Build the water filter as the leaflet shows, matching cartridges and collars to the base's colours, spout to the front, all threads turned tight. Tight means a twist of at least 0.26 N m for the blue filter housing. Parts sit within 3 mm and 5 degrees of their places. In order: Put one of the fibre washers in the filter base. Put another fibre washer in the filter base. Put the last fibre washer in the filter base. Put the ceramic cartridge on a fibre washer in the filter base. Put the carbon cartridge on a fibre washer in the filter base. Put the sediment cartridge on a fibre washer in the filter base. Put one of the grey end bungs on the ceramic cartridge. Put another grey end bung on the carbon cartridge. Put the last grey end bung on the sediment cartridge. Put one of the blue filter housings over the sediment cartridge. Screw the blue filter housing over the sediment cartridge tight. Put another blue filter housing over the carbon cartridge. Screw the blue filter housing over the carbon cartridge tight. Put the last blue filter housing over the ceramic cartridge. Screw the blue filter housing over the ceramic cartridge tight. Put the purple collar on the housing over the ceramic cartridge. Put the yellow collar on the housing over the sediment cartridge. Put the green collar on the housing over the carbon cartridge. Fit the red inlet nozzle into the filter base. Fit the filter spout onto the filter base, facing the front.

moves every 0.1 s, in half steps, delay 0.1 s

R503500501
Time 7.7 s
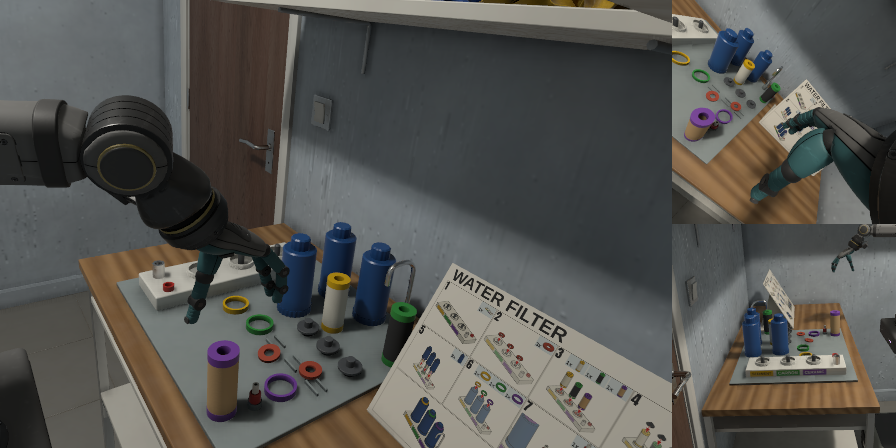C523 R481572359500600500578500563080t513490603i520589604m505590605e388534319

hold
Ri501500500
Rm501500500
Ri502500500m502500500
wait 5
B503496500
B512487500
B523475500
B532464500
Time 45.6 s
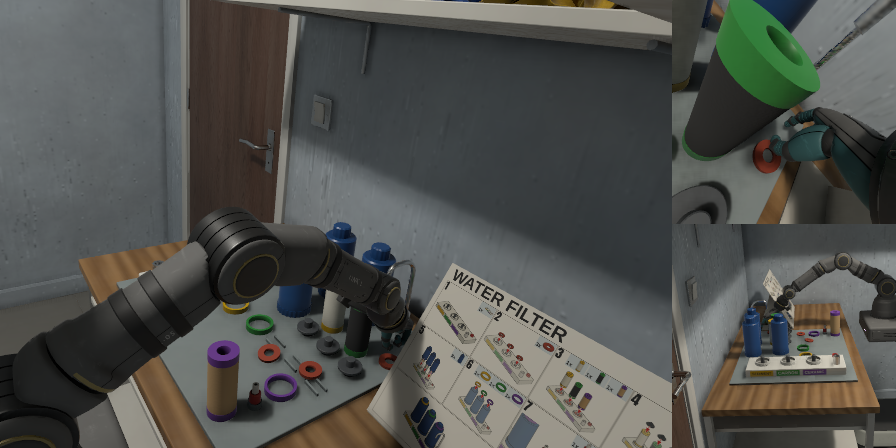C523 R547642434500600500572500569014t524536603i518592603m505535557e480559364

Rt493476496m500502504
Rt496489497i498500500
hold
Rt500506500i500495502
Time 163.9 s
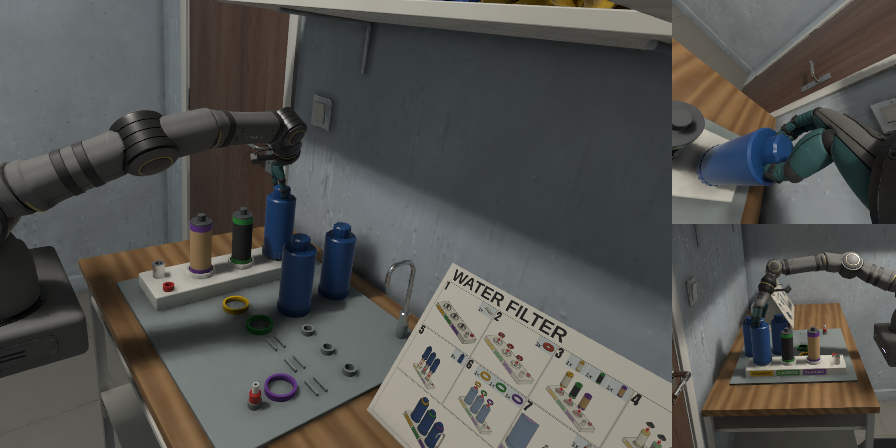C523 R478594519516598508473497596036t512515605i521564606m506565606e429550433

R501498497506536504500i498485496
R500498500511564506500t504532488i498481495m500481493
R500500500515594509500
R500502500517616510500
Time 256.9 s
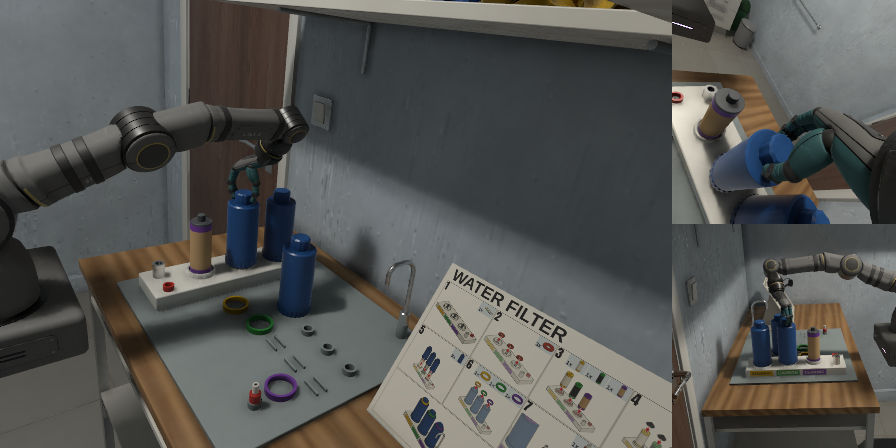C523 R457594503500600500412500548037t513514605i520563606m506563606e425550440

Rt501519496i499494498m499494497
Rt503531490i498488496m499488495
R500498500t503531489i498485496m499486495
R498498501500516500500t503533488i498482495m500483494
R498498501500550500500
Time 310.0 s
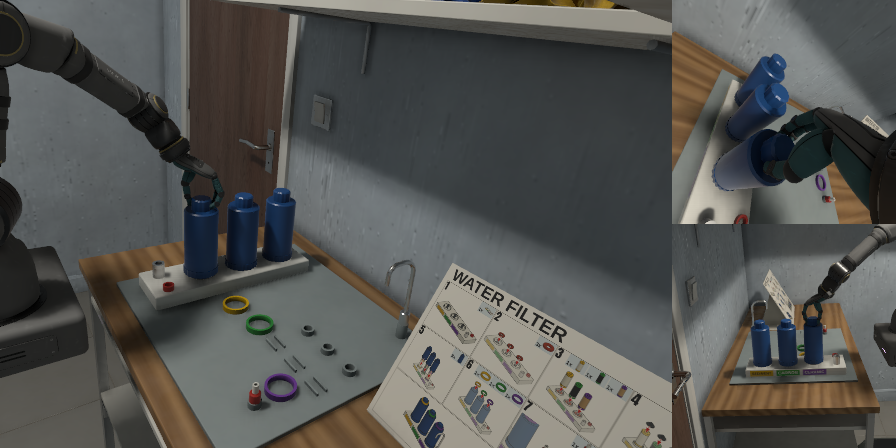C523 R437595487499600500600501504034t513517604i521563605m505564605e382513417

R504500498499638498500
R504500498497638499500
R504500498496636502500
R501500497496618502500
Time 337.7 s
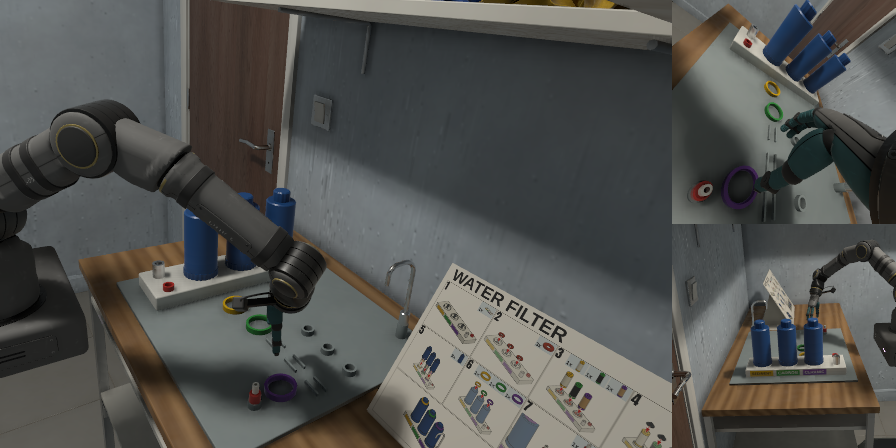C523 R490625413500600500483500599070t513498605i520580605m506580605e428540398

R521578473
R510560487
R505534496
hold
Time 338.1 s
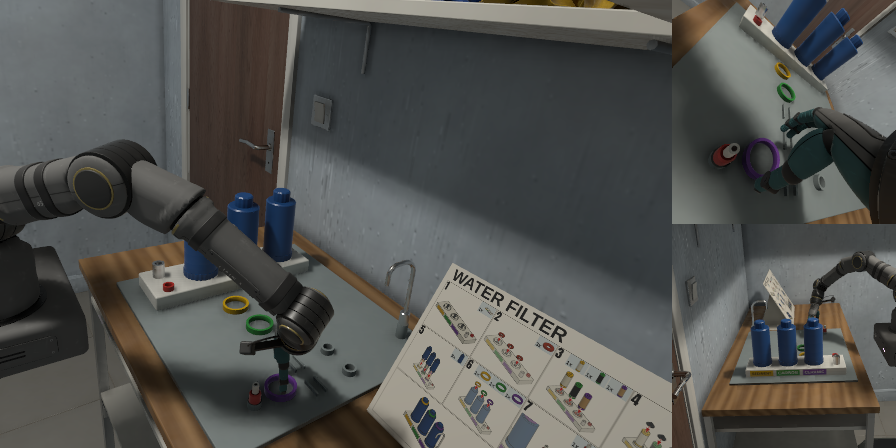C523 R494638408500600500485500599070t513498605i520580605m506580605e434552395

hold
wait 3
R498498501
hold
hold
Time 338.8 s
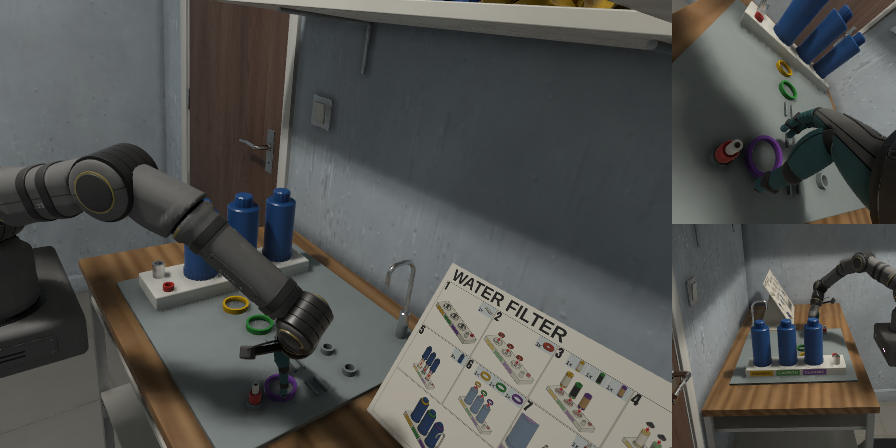C523 R494638408500600500485500599070t513498605i520580605m506580605e434553394

hold
R499516503501500502500
R497530503
R498538501
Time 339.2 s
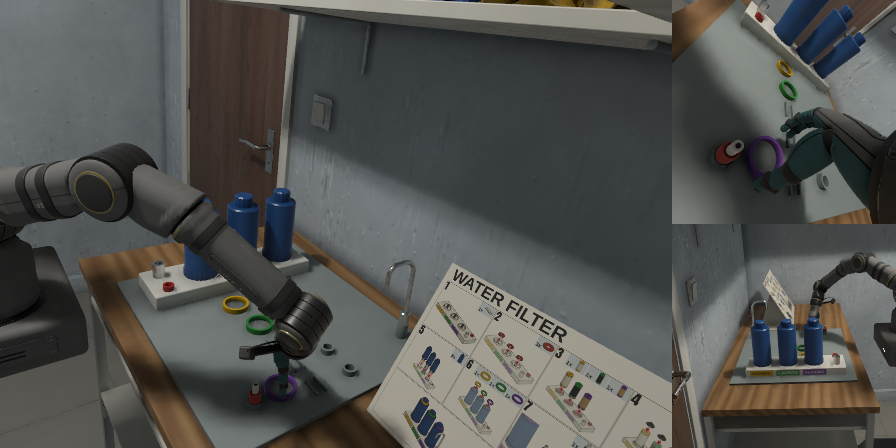C523 R494640408500600500485500599070t513498605i520580605m506580605e434553394

R498534501500502500500
R500522500
hold
hold
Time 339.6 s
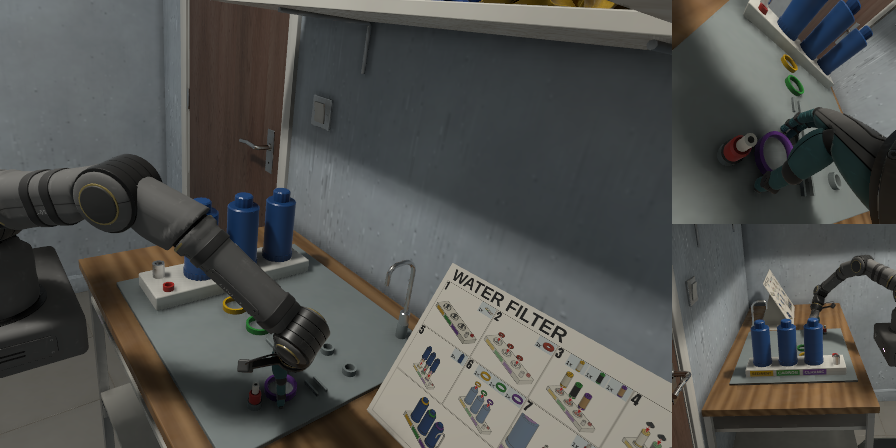C523 R494645408500600500485500599070t513498605i520580605m506580605e435557394

Rt500501500i500496501m500497500
Rt500507500i500490501m500492500
Rt500510500i500488500m500488500
Rt500510500m500493500
Rt500508500i500497500m500495500
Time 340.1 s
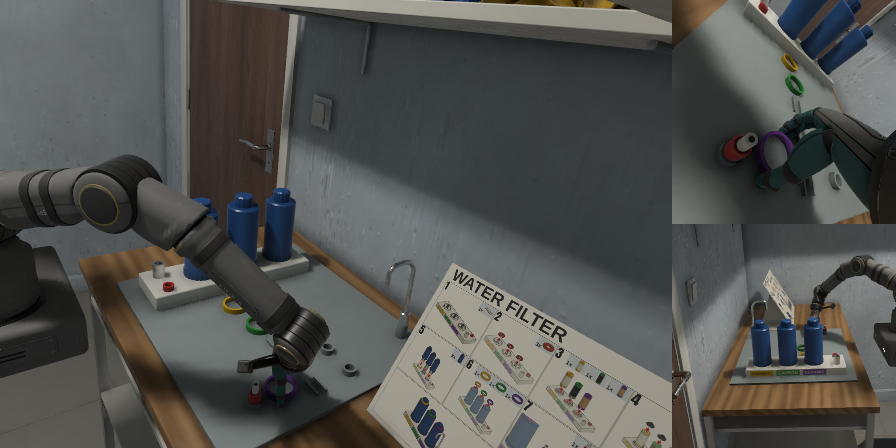C523 R494645408500600500485500599057t513503605i520572606m506573605e435557394

Rt500501500i499500500m500499500
R500500500t500505500i499498500m500497499
Rt500506500i499496500m500496499
Rt500508500m500495499
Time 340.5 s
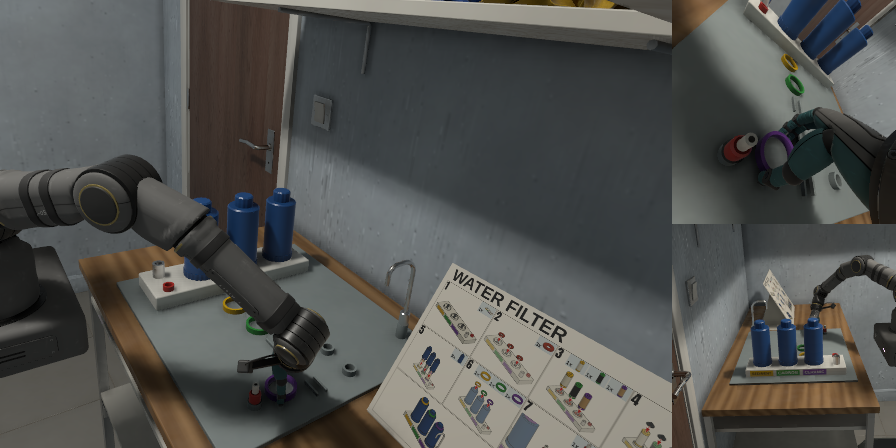C523 R494645408500600500485500599053t513505605i520570606m505571605e435557394

Ri500496500
hold
hold
R497480503e499486507
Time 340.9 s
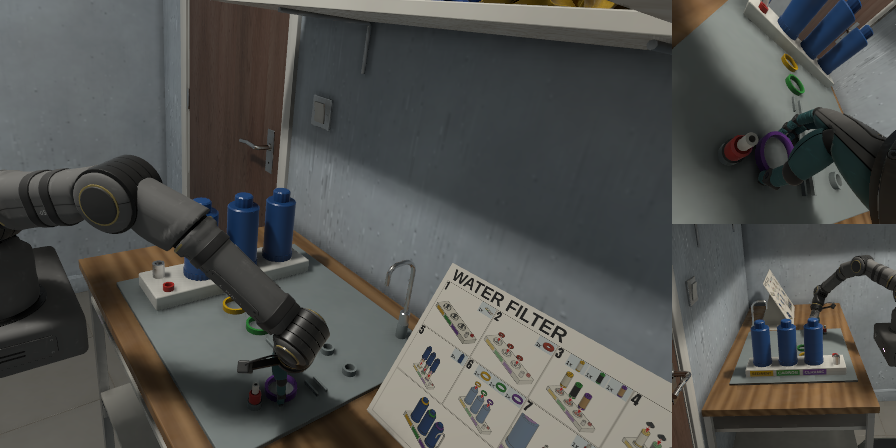C523 R494645408500600500485500599052t513505605i520570606m505571605e436557394

R494460511e491468510
R483436531e481440521
R470424552
R457418573
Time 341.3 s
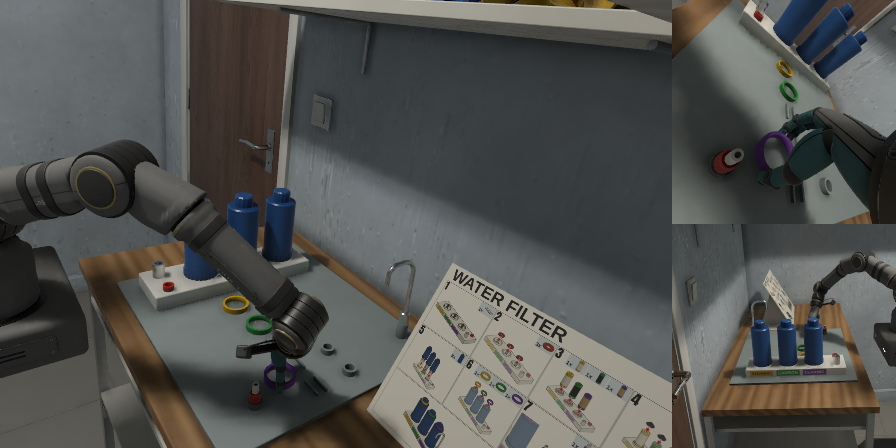C523 R492638411500600500485500599052t512505605i520570606m505571605e434552395

R449418583
R445420591
R444422592
R442422594
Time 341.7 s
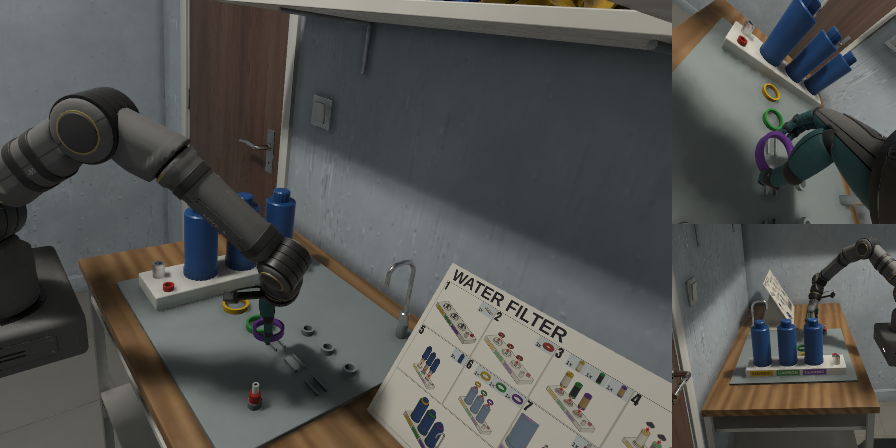C523 R484624425500600500486500599052t512505605i520570606m505571605e426537401

R441424595
R441426595501502502500
R438426594501504502500
R437428592
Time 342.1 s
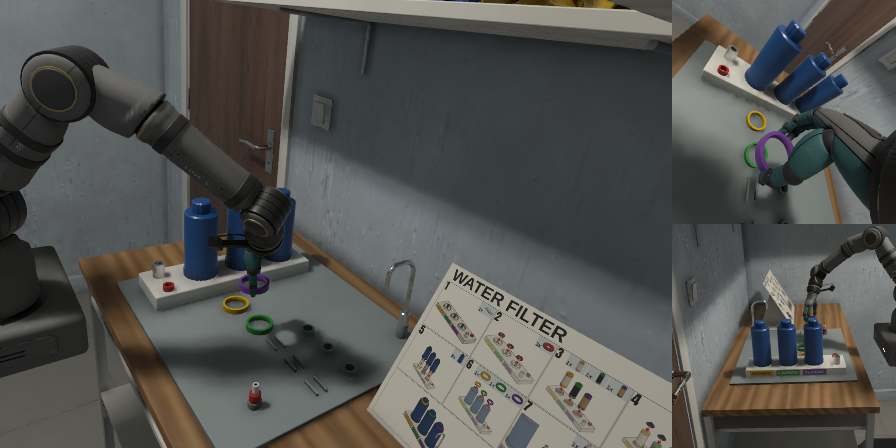C523 R473611442500600500486500599052t512505605i520570606m505571605e415525407

R435428591500506500500
R433428592500506500500
R433428592501508502500
R430430591501508502500
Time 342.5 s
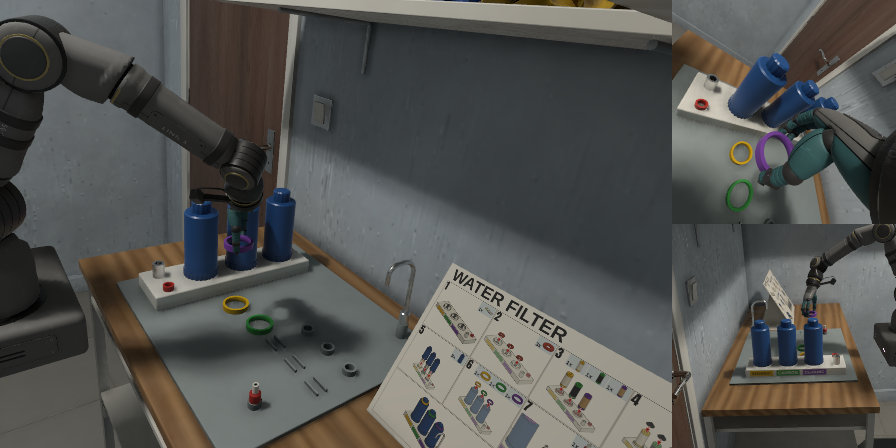C523 R462599458500600500490500599052t512505605i520570606m505571605e403518411

R430434591501510502500
R426440591500510500500
R424448591502512499500
R425466584502512499500
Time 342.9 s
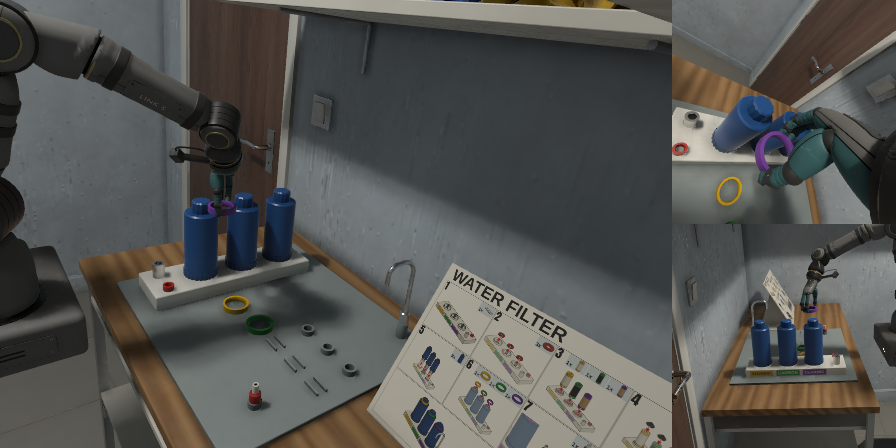C523 R450587474500600499496501600052t512505605i520570606m505571605e391514413

R431488573501510502500
R449510553501508502500
R467526534
R483522516
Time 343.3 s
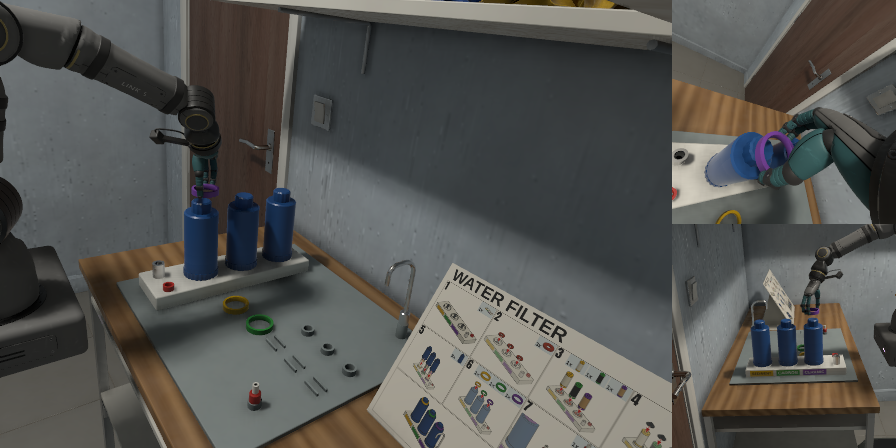C523 R438586486500600500502500600052t512505605i520570606m505571605e384512414

R494514507
hold
Rt502508500
hold
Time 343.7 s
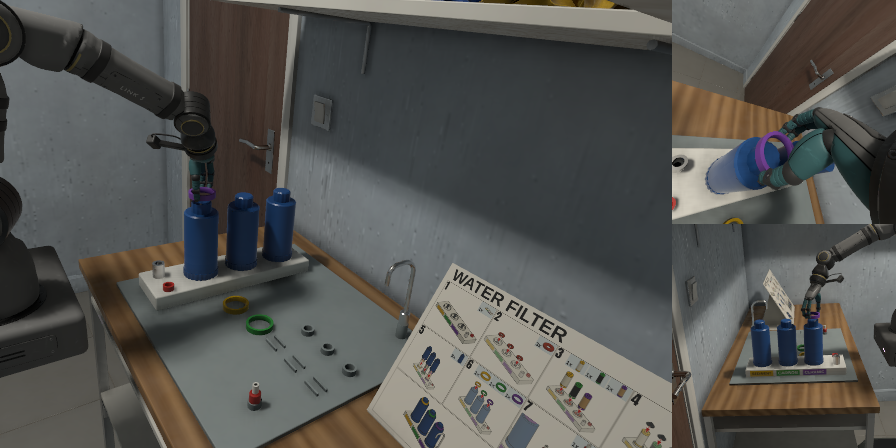C523 R437588487500600500502500600052t512505605i520570606m505571605e384512414

hold
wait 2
R504500498t499507500
hold
hold
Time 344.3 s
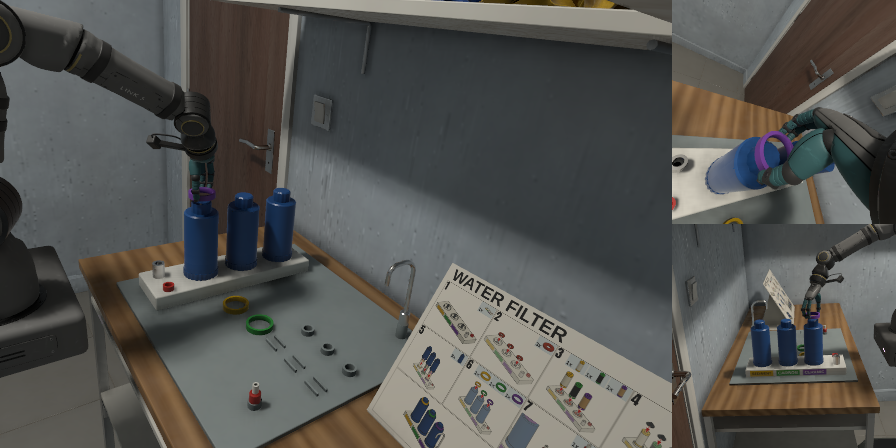C523 R437588487500600500502500600052t514505605i520570606m505570605e384512414

hold
R499510498
R497522499
R497532499
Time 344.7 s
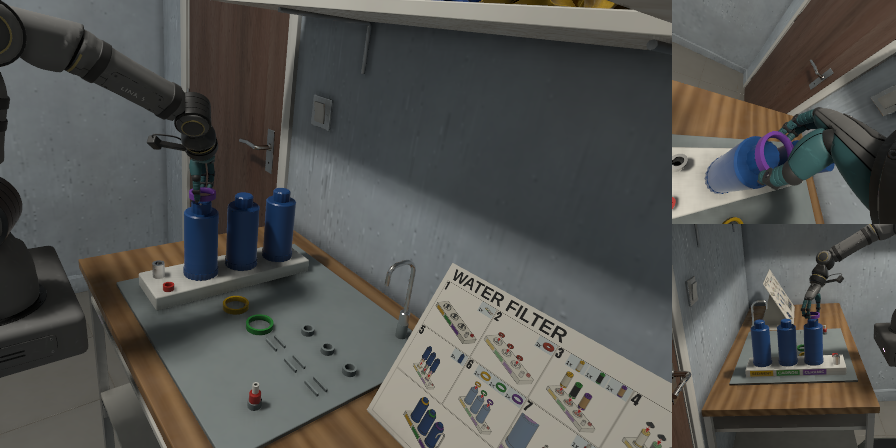C523 R437589487500600500502500600052t513505605i520570606m505570605e384512414

R500534500
R502534499
R502530499t500506500i500497500m500497500
R502520499t500502500i500499500m500499500
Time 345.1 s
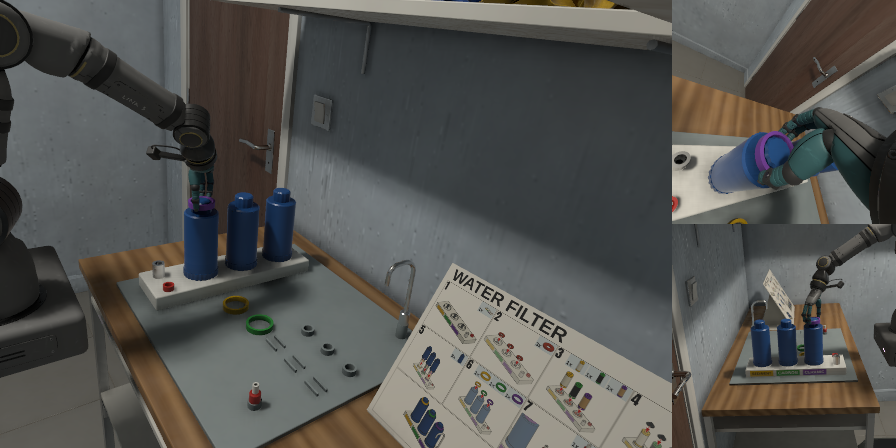C523 R437594487499600500502500600052t513505605i520570606m505570605e386513415

Rt500499500i500501500m500501500
Rt500499500i500502500m500501500
Rt500498500i500502500m500502500
Rt500498500i500503500m500503500
Rt500494500i500507500m500507500
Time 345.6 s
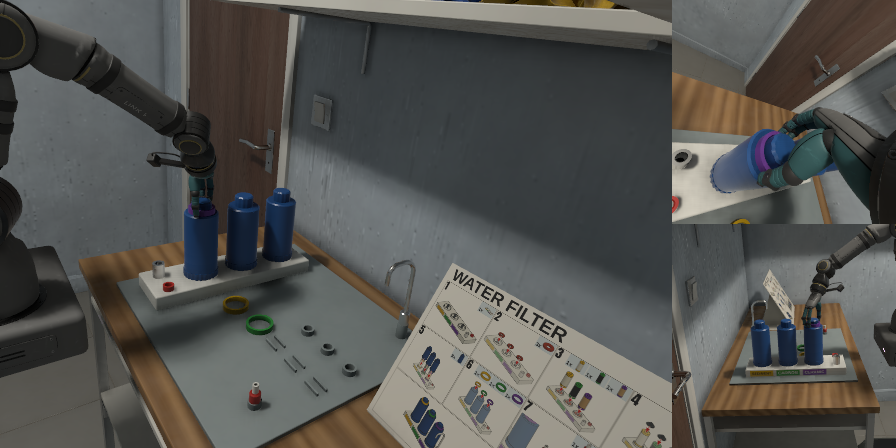C523 R437597487500600500502500600056t513503605i520572606m506572605e388513415

Rt500495500i500507500m500507500
Rt500498500
hold
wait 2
R500480500
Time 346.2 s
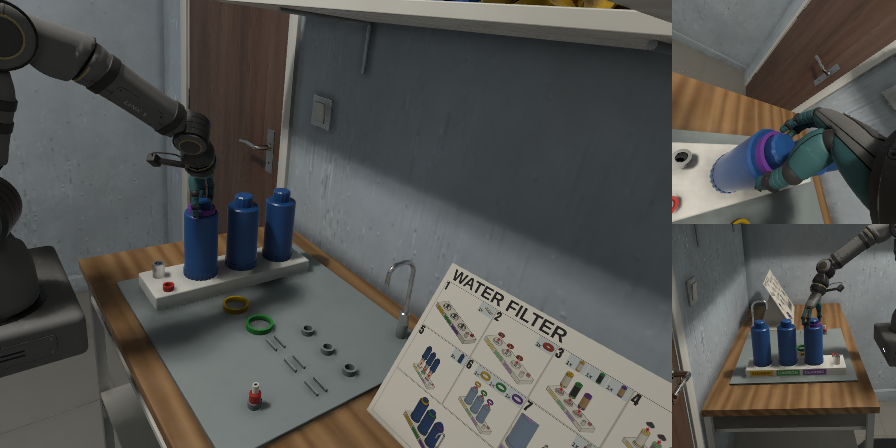C523 R437597487500600500502500600067t513499605i520579606m506580605e387513415

R506462498500502500500t500499500i500502500m500501500
R524448485500510500500
R550452470500516500500
R575484451500518500500
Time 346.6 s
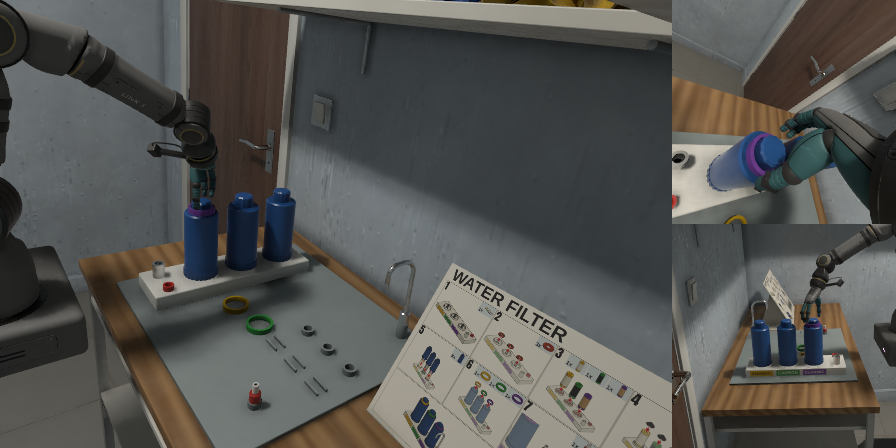C523 R439591486500600500505500600069t513499605i521581606m506580605e385512414

R589522438500518500500
R588562432500516500500
R583586434499512498500
R564604446499510498500
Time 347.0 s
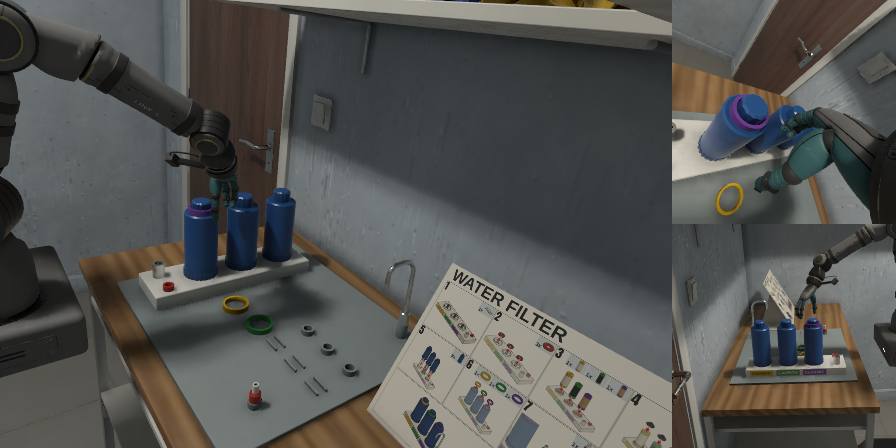C523 R453595475500600500515500599070t513498605i520581606m506580605e390513414

R548618460
R528628475500506500500
R517632484
R509626492
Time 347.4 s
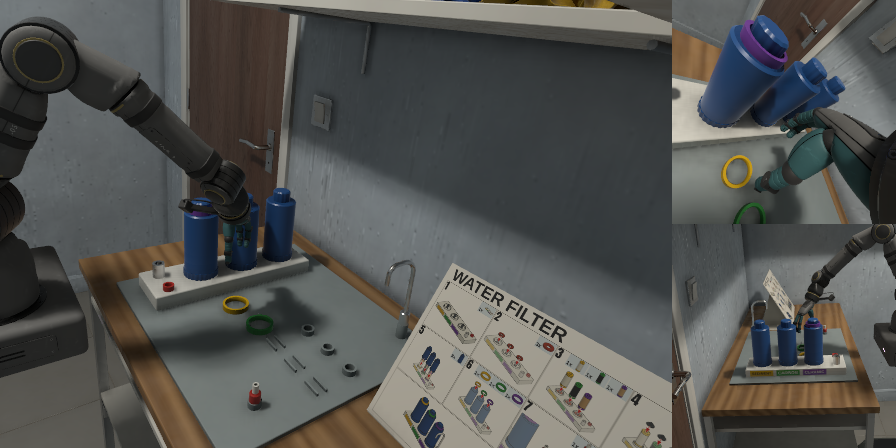C523 R461616469500600500519500598070t513498605i520581606m506580605e403518415

R507614495
R504592498
R502570499
R500542500
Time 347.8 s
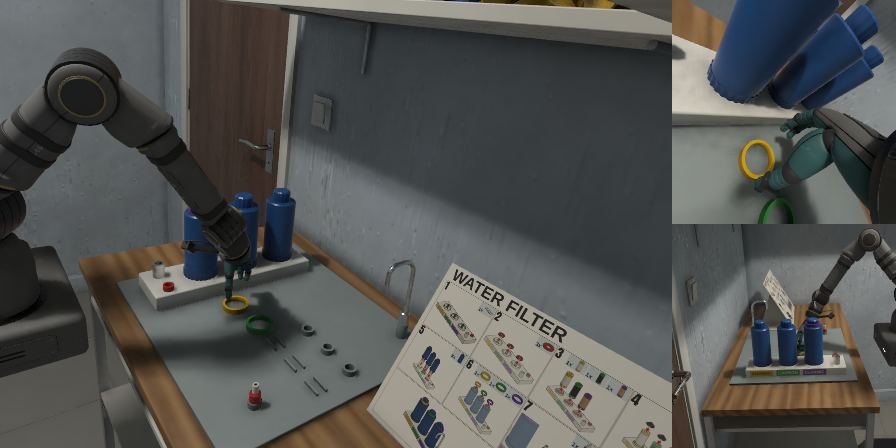C523 R462635468500600500520500598070t513498605i520581606m506580605e417527414

hold
hold
hold
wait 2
R501514502
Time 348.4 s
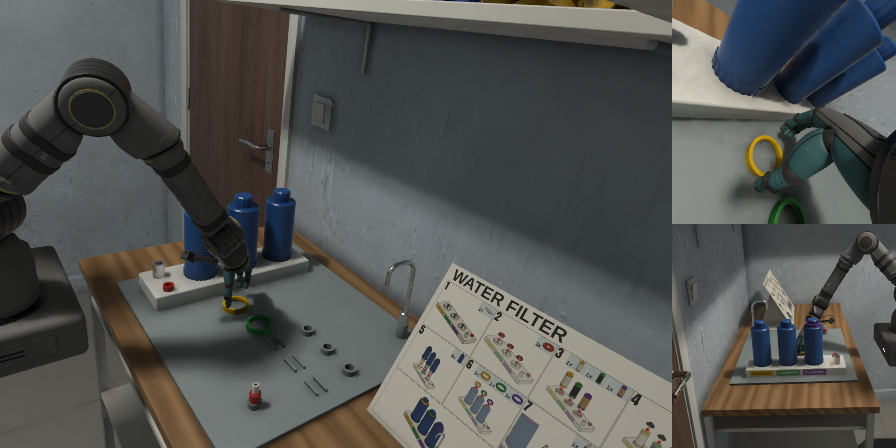C523 R462638468500600500520500598070t513498605i520581606m506580605e420530413

R501530502498500501500
R501538502
R501534502
hold
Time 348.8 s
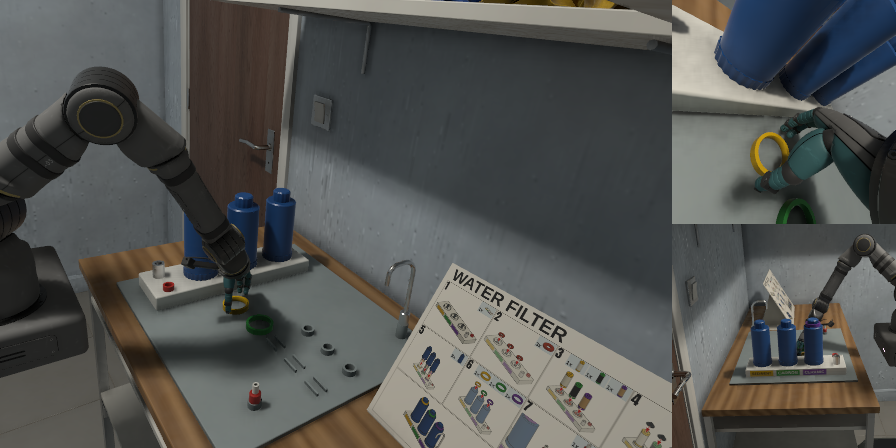C523 R462643468500600499520501598070t513498605i520581606m506580605e423533413

R502508499
hold
Rt500502500i500499500m500497500
R500500500t500507500i500493500m500492500
Rt500511500i500489500m500488500
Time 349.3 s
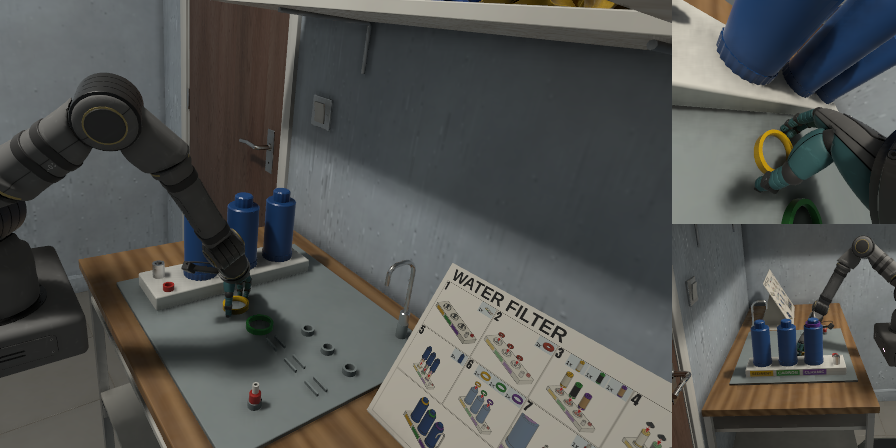C523 R462645468500600499520501598069t513499605i520581606m506580605e424534413

Rt500510500i500490500m500490500
Rt500503500i500497500m500495500
Rt500499500i499501500m500499500
Rt500504500i499499500m500498500
Rt500509500i499497500m500496500
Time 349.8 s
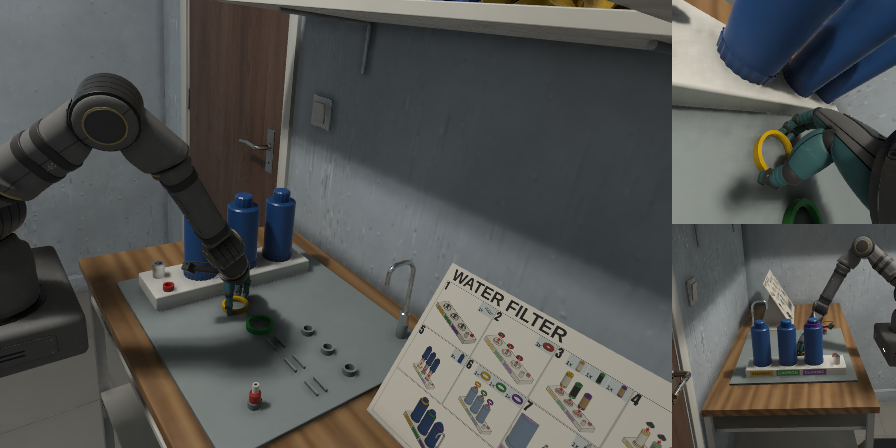C523 R462645468500600499520501598054t513505605i520572606m506571606e424535413

Rm500496499
Ri500497500
Rm500495499
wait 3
R500500500
hold
hold
R500482500
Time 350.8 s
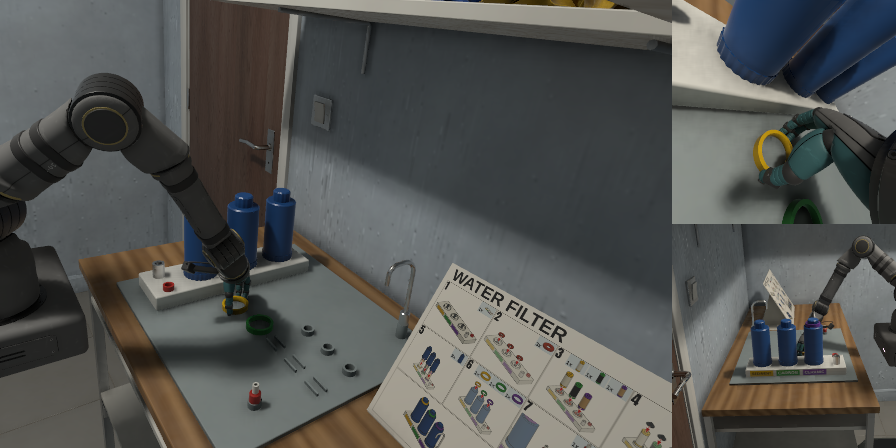C523 R462645468500600499520501598052t513506605i520571606m506571605e424535413

R501460502
R502428504
R503406507
R509388516
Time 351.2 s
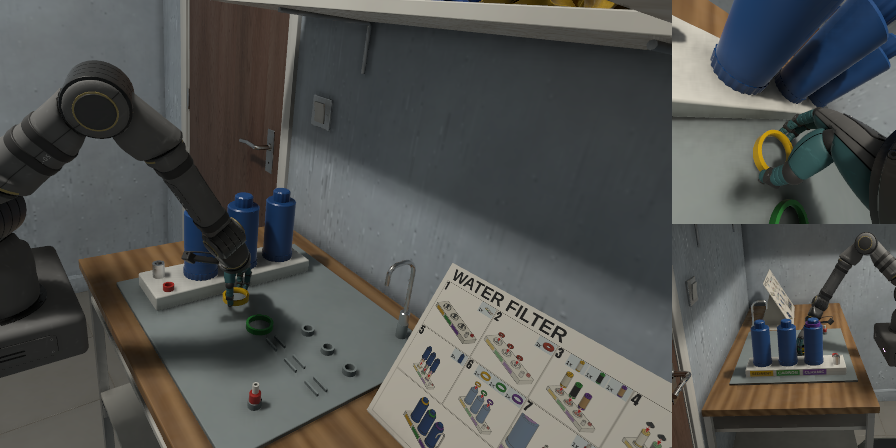C523 R462637469500600500520500598052t513506605i520571606m506571605e421531414

R513380525
R522380536
R526386545500500500500
R536394559
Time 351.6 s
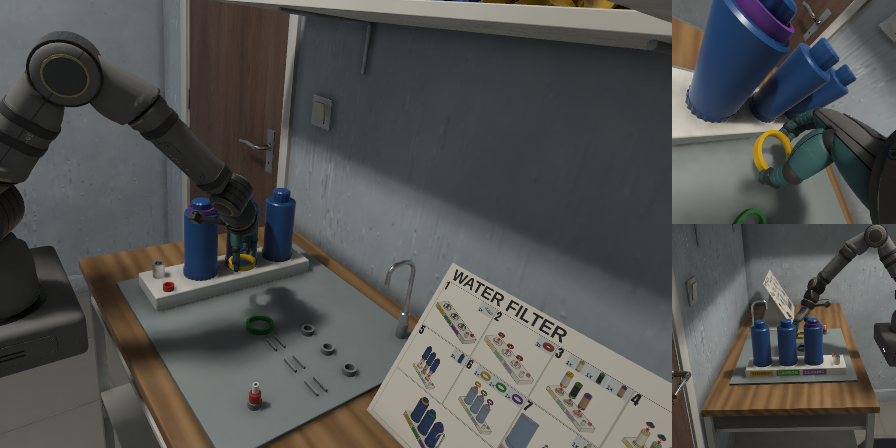C523 R464617473500600499520501598052t513506605i520571606m506571605e410522417

R541400570
R543408580
R539414586
R535420592
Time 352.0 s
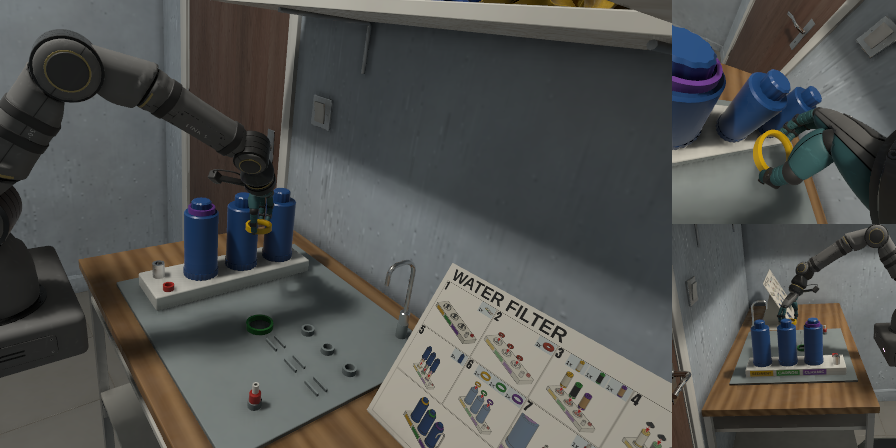C523 R471600485500600499520501598052t513506605i520571606m506571605e407522421

R527426599
R523436605
R517448610
R514468605
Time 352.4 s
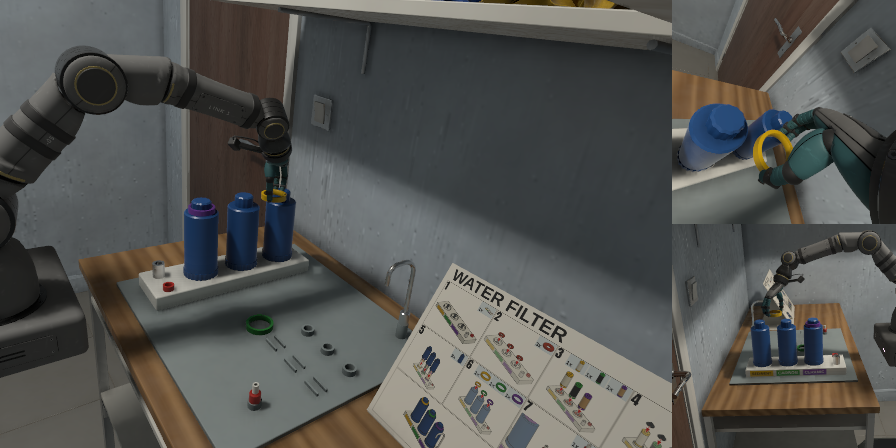C523 R476588502500600499520501598052t513506605i520571606m506571605e411527430

R512488595
R508510570
R507524547
R505520522
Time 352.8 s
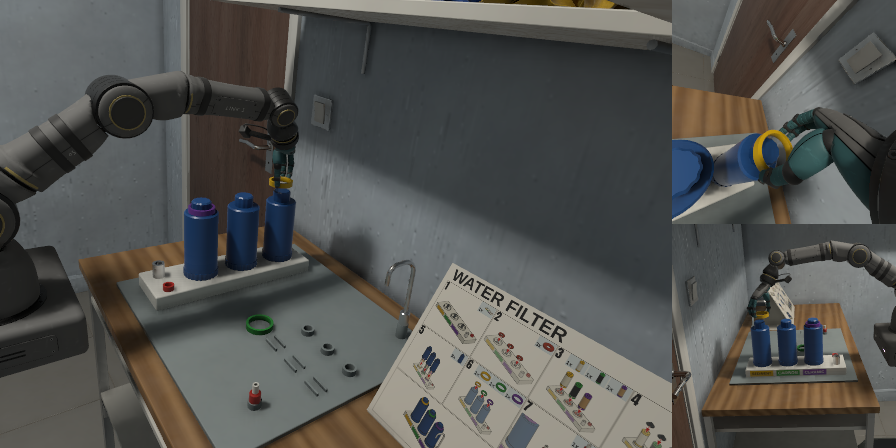C523 R478586518500600499520501598052t513506605i520571606m506571605e416538440

hold
hold
hold
hold
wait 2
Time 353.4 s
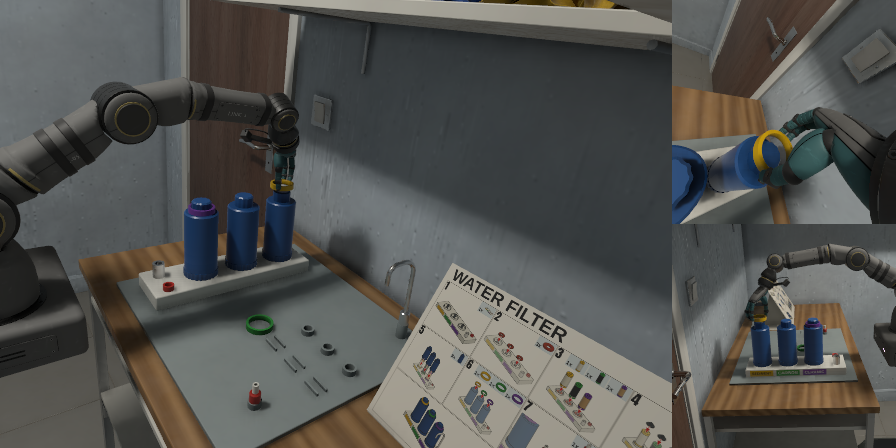C523 R478588520500600499520501598052t513506605i520571606m506571605e417540442

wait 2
R501510497
R503520497
R503530497
R502534499
R502532499
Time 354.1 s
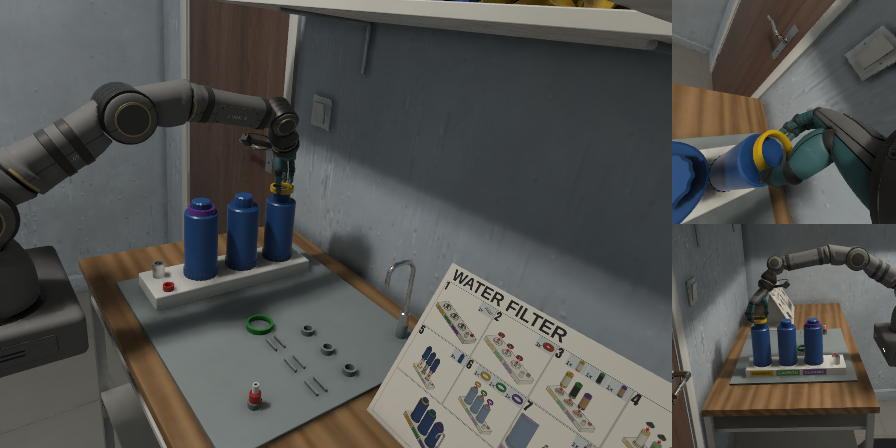C523 R478591519500600499520501598052t513506605i520571606m506571605e417541442

R500528500t500506500m500497500
R501518497t500502500i500499500m500499500
Rt500499500i500501500m500501500
Rt500498500i500502500m500501500
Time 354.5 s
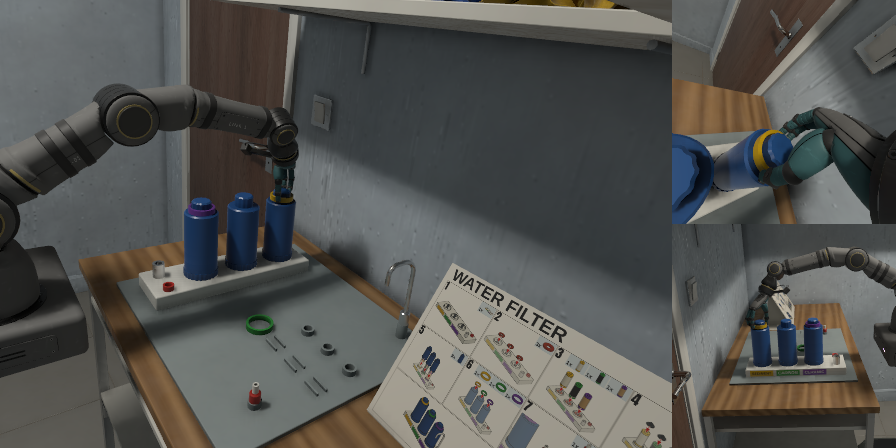C523 R478596519500600499520501598052t513506605i520571606m506571605e418541442

R500500500t500498500i500502500m500502500
Rt500498500i500503500m500503500
Rt500495500i500506500m500507500
hold
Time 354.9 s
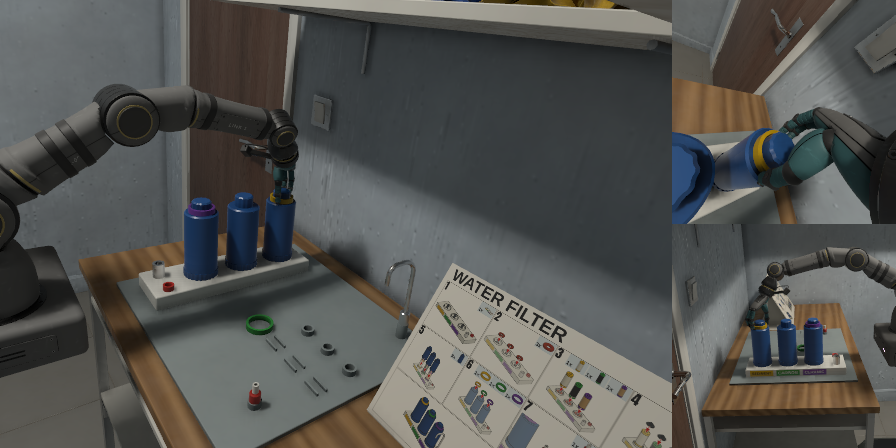C523 R478597519500600499520501598058t513504605i520574606m506574605e418541442

hold
hold
Ri500501500
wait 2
R499480498
R499460494t500499500i500501500m500501500
